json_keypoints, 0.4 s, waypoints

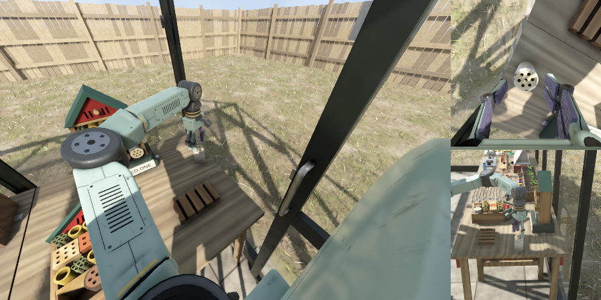R 762 -282 120, 0 0 -100, -45 89 0, 69. Base. Camera 224 -50 562, 61 -45 -65, -59 -80 0
{"arm": {"points": [761.8, -282.2, 240.5, 781.9, -321.8, 120.5, 742.1, -242.4, 120.5]}, "base": [0.0, 0.0, 0.000]}

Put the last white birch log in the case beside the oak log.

{"arm": {"points": [762.8, -281.1, 212.6, 778.1, -311.4, 92.6, 747.8, -250.7, 92.7]}}
